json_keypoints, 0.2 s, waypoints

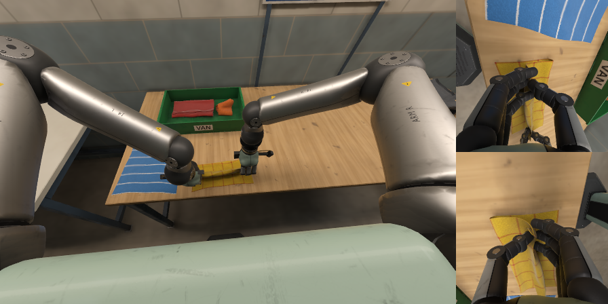R 449 -118 43, -3 -1 -100, -100 0 3, 1, tips 0 -6 142, 23 7 145, 0 12 146, -23 7 145. L 428 109 69, 41 1 -91, 91 -1 41, 0, tips 0 1 142, 23 0 143, 0 -13 149, -23 0 144. Base. Head -5 55. Camera 127 -7 653, 57 -5 -82, -9 -100 0
{"right": {"points": [452.1, -116.8, 162.5, 459.2, -117.9, 42.3, 438.6, -117.8, 42.8], "thumb": [0.0, -6.0, 142.3], "index": [23.0, 7.3, 144.6], "middle": [0.0, 12.4, 146.2], "ring": [-23.0, 7.0, 144.7]}, "left": {"points": [378.7, 108.8, 178.0, 437.1, 109.3, 72.7, 418.9, 109.6, 64.4], "thumb": [0.0, 1.3, 141.9], "index": [23.0, -0.2, 143.1], "middle": [0.0, -12.9, 148.5], "ring": [-23.0, 0.5, 143.7]}, "base": [0.0, 0.0, 0.000], "head": [-0.088, 0.961]}

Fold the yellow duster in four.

{"right": {"points": [462.4, -116.5, 183.8, 469.1, -117.7, 63.6, 449.1, -117.6, 64.1], "thumb": [0.0, -3.2, 141.1], "index": [23.0, 6.8, 144.6], "middle": [0.0, 6.8, 144.6], "ring": [-23.0, 5.7, 144.7]}, "left": {"points": [405.1, 109.6, 197.7, 454.4, 110.1, 87.8, 435.5, 110.3, 81.1], "thumb": [0.0, -6.5, 137.6], "index": [23.0, -0.6, 143.5], "middle": [0.0, 1.1, 142.5], "ring": [-23.0, 0.4, 142.9]}, "base": [-0.8, -0.4, 0.000]}
